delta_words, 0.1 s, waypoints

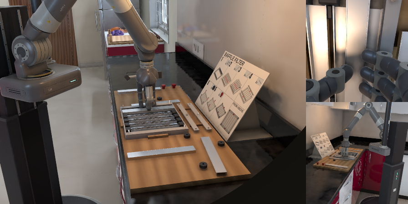R -37 522 1339, 0 100 0, -17 0 99, 10, tips 0 -19 176, 30 15 178, 0 15 178, -30 15 179. Base. Camera 586, -1 36 93, 100 3 0

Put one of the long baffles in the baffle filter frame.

R tipleft 1 close 1t500499499i500502500m500502500r500502499 B501500500
